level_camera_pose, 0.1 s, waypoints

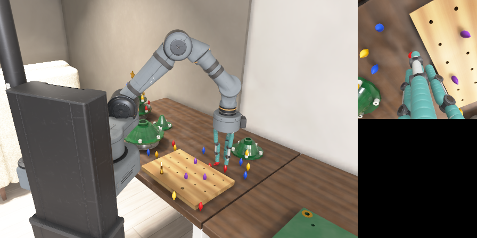R 184 599 953, 0 100 0, -53 0 -85, 29. Base. Camera 664, 1 41 91, 100 -1 0
R546650488500600500447500415029 B500500500

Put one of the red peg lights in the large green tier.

R550651486500600500444500417029
